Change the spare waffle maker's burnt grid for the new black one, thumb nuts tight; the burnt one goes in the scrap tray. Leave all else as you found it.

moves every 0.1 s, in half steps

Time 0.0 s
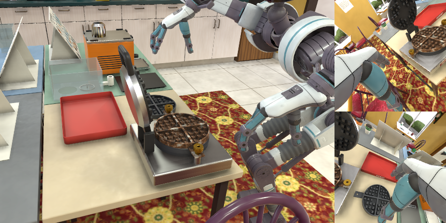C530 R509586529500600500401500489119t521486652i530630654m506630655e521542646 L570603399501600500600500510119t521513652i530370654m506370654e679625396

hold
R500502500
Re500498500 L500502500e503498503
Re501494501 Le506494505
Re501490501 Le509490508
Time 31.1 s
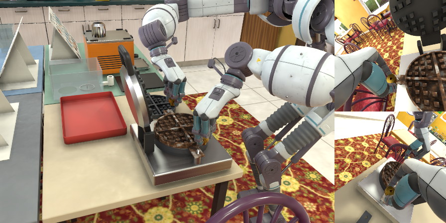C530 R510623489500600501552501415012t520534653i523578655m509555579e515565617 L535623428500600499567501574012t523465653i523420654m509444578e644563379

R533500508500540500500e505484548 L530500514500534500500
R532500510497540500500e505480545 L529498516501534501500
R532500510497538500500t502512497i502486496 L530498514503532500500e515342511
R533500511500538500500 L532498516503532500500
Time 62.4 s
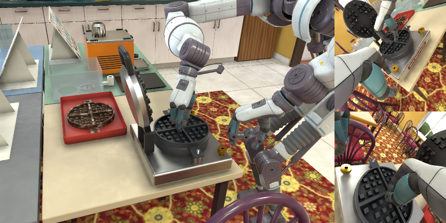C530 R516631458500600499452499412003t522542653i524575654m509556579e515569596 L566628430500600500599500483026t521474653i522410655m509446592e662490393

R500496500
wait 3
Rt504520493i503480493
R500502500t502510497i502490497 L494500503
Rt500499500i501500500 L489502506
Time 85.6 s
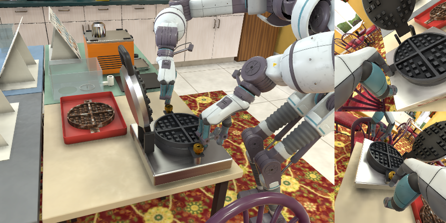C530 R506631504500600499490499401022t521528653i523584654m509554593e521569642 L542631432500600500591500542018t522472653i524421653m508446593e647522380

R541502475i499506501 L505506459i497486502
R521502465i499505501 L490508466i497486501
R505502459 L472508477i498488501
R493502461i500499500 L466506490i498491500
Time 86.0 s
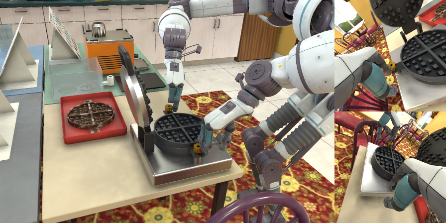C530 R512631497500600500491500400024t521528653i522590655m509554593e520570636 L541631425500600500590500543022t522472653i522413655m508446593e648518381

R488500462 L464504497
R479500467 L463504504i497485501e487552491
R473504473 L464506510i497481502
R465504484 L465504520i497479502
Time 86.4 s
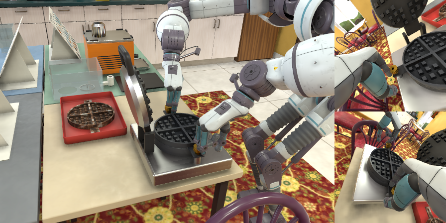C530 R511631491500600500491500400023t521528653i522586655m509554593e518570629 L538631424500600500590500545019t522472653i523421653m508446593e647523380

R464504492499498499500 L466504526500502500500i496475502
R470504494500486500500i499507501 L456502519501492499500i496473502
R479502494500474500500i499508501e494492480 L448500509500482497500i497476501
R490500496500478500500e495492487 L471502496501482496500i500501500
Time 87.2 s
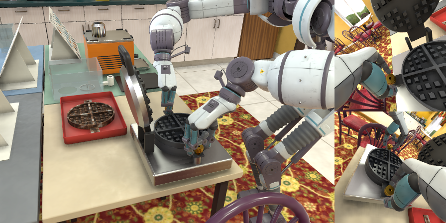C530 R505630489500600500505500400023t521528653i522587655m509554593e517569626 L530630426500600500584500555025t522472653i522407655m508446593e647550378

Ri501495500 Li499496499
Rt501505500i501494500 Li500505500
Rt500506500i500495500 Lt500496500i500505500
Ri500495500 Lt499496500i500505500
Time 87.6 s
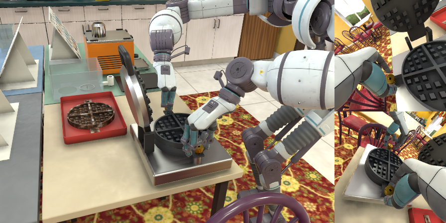C530 R505630488500600500505500400015t521533654i523582655m509554593e517569626 L530630426500600500584500555023t522468653i522405655m508446593e647550378

Rt500500499i501495500 Li500505500
Rt501505499i501494499 Lt499497500i500505500
Rt502516495i503484495m500500497 Lt500502500i501505500
Rt503527492i504475491m500499496 Lt500502500i500505500
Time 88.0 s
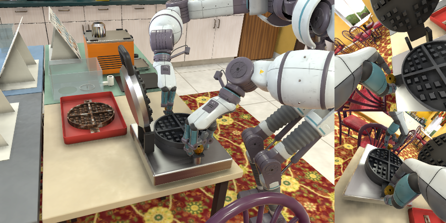C530 R504630488500600500505500400013t521534653i523580655m509554593e517569626 L530630426500600500584500555018t521466654i522409655m508446592e647550378

Rt503529490i505472489 Li500505500
Rt503529490m500500496 Li500505500
Ri504472489m500500496 Li500505500
Rt503528491m500500496 Li501505500
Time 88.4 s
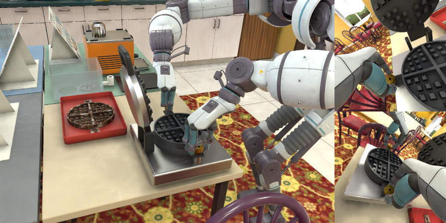C530 R504630489500600500505500400010t521536653i524579655m509554587e517569626 L530630426500600500584500555017t521468653i523415655m508446592e647550378

Rm500500496 Li501505500
Li501505500
Rm500500496 L500500500t501497499i500503499
Lt501488497i501510497m500500498
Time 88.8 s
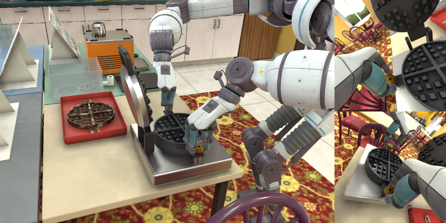C530 R504630489500600500505500400010t521536653i523579655m509554582e517569626 L530630426500600500584500555014t521467653i523419655m508446592e647550378

Rt505528490m500501497 Lt502479494i503520493m500501496
Lt503472491i505527490
Lm500500496
Lm500500496
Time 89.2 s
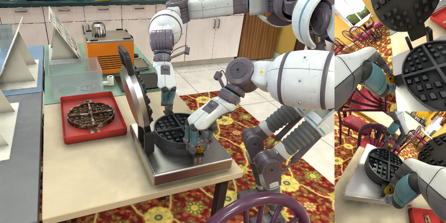C530 R504630489500600500505500400010t521536653i523579655m509555580e517569626 L530631426500600500584500555010t521464652i524421654m508446588e647549378

Li504527490m500500496
Lm500500496
Lm500500496
R500500500500502500500
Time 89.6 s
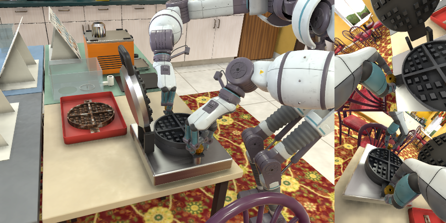C530 R504630489500600500505500400010t521536653i523579655m509555580e517569626 L530631426500600500584500555010t521464652i525421654m508446583e647549378

R500500500500516500500 Lm500500496
R501500501500536500500
R501500501500552500500
R500498500500560500500 Lm500498499
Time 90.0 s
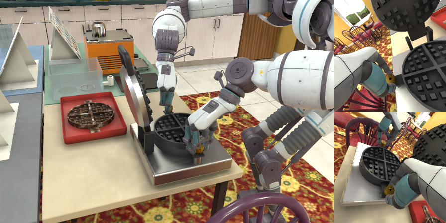C530 R505630489501600500483500401010t517536652i523578655m509555580e517569628 L530631426500600500584500555010t521464652i525421654m509446579e647550378

R499498501501562501500
R499498501500562503500t511528491i505473490m500501499
R500498500500564503500e501518482
R500500500500494500500 L500500500
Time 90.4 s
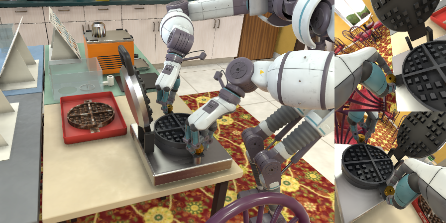C530 R504630489501600499443500418010t515536652i525578655m509556579e518572626 L530631426500600500584500555011t521464652i525421654m508444579e647550378

Rt513529491
hold
R507500498
Lt505473491
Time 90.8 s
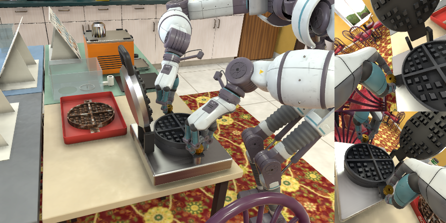C530 R504630489501600500455500411010t519536653i525577655m509556579e518570628 L530631425500600500584500555011t521464653i525421654m508444579e647549378

hold
L499500501500516500500
Rt511529491 L499500501500536500500
L500500500500550500500
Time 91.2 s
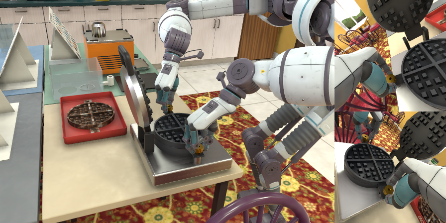C530 R504630489501600500454500411010t519536653i525577655m509556579e518570628 L530631425501600500589500545011t523464653i525421654m508444579e646539378

L500498500501558501500
L500498500501562501500
L500500500501562501500t499474491
L500500500503558500500
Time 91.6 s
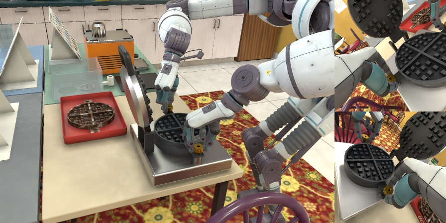C530 R504630489501600500454500411010t520536653i525577655m509556579e518570628 L530631425500600499600500504011t529463653i524421654m508444579e643516381

L500500500503552500500t494474492i504526491
R500500500500500500500 L501500501500492500500e511518494
Lt491475491i504527490e534560480
hold
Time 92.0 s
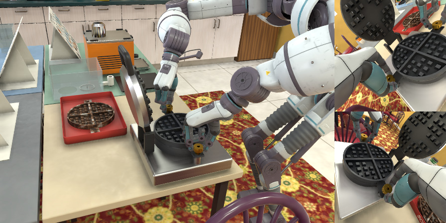C530 R503630490500600500454500411008t523538653i525577655m509556579e518570628 L530631427501600499600499497010t525463653i524421654m508444579e642513382

hold
hold
R507500495t506520493i502480493 Lt498481494i504521493
Rt502507498i501493498 L501502490t499493498i501507498
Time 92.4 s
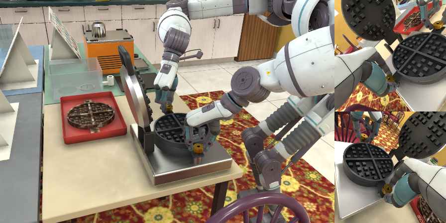C530 R503630490500600500454500411008t523538653i524577654m509556579e518570628 L530631427501600499600499497010t525463653i523421654m509444579e642514382

Rt500499500i501500500 Lt501500500i500499500
Ri501501500 L500500492t499501500
R504498496t501500500 L500498492t499501500i499500500
R503490497t501500500i500500499 L500492494t499501500i499500500
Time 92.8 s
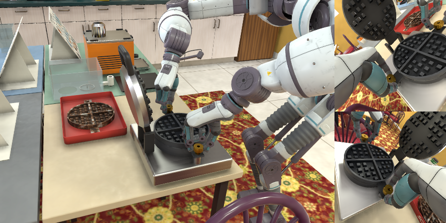C530 R503630490500600500454500411013t521535653i524579655m509556579e518570628 L530631426500600499600500497014t526465653i523418655m509444579e642513382

R504466498t502499500i500502500 L501468496t499502500i500498500
R504440504t501495500i499507500m500499504 L506442497t497507500i499494500m500501504
R514426523t501491499i498512500m500498508 L525424490t497509500i499491499m500500507
R523428546t499492500i498509500m500498509e503456544 L547426484t497507500i499494500m500500507
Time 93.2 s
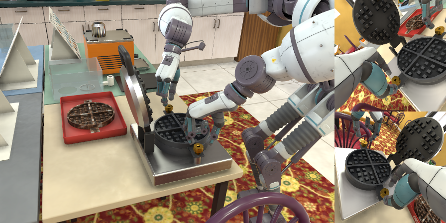C530 R504622490500600500455500411018t523532653i524584655m509555581e517565630 L531623425500600499600500498019t524469653i522414655m509445581e644500386

R528440555i499504500m500499509e508460553 L557438479m500500508
R529454554t499499500m500500506 L557456476m500501506
R525470544m500501504 L547472478m500501505
R517478532m500501502 L535480483501500499500t499500500
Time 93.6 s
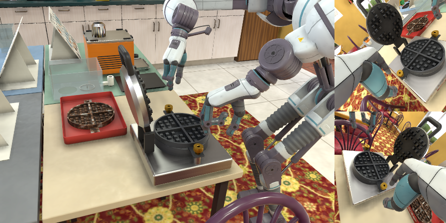C530 R510610502500600499454499411026t522525653i522590655m509554591e519559641 L543610420500600499600500498026t522474653i522409655m509446591e652481396

R508490518 L519490491m500500502
hold
hold
L500500500
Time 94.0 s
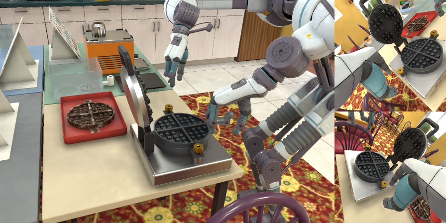C530 R512608504500600500455500411026t522526653i522590655m509555592e520558643 L545609419500600499600500498026t521474653i522409655m509446592e653477399

R500500500m500500501
hold
R501498501
hold
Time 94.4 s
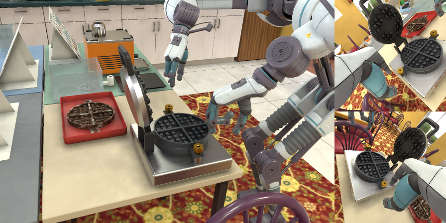C530 R512608504500600500455500411026t522526653i522590655m509554593e520558643 L546609419500600499600500498026t521474653i522409655m509446592e653477399

hold
hold
hold
hold
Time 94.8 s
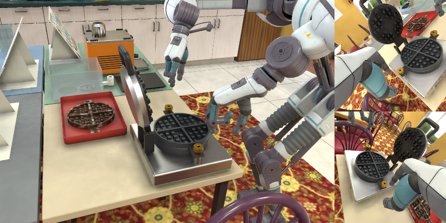C530 R512608504500600500455500411026t522526653i522590655m509554593e520558643 L546609419500600499600500498026t521474653i522409655m509446592e653477399

hold
hold
hold
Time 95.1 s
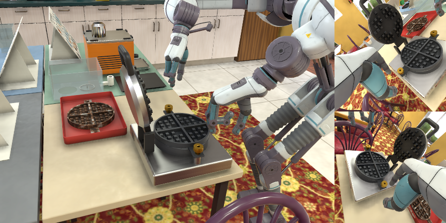C530 R512608504500600500455500411026t522526653i522590655m509554593e520558643 L546609419500600499600500498026t521474653i522409655m509446592e653477399

hold
hold
hold
hold
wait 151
done
